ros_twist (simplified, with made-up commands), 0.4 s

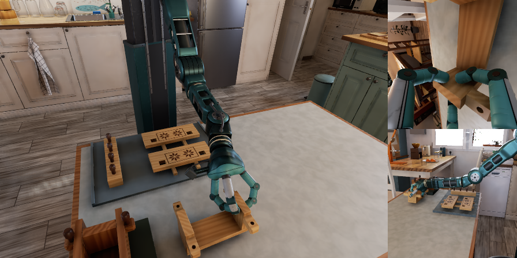R 728 -274 67, 67 -23 -70, -42 67 -61, 20, tips 0 -15 135, 13 7 134, -22 13 136. Base. Camera 899 -566 534, -62 53 -57, 64 77 2

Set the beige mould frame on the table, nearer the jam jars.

twist: {linear: {x: -0.039, y: 0.185, z: 0.013}, angular: {x: -0.01, y: 0.08, z: -0.03}}
gripper: {position: 0.003}
thumb: {thumb_x: 0.000, thumb_y: 0.008, thumb_z: -0.007}
index: {index_x: -0.010, index_y: -0.006, index_z: -0.011}
middle: {middle_x: 0.012, middle_y: -0.006, middle_z: -0.012}
cmd_vel: {linear: {x: 0.000, y: 0.000}, angular: {z: 0.000}}
